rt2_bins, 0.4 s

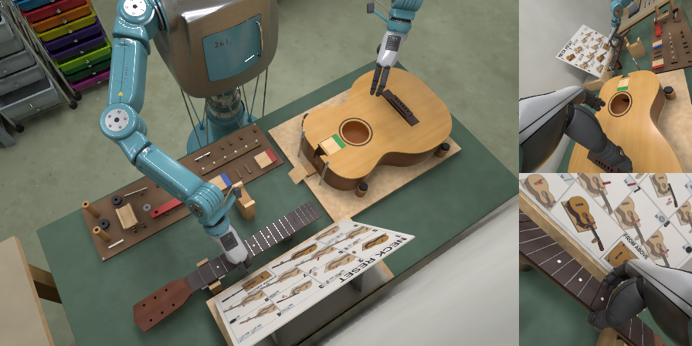R 677 -307 85, 0 0 -100, 100 0 0, 48, tips 15 13 125, 24 76 126, 6 76 125. L 461 303 229, 0 0 -100, -71 71 0, 96, tips 15 12 123, 21 -106 124, 4 -106 125. Base. Camera 919 -389 1089, -38 24 -89, 52 85 0

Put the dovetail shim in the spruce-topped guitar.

0 128 128 131 128 128 128 178 129 148 123 127 119 125 128 117 125 128 128 128 128 128 128 0 128 128 128 128 128 128 128 128 128 128 128 128
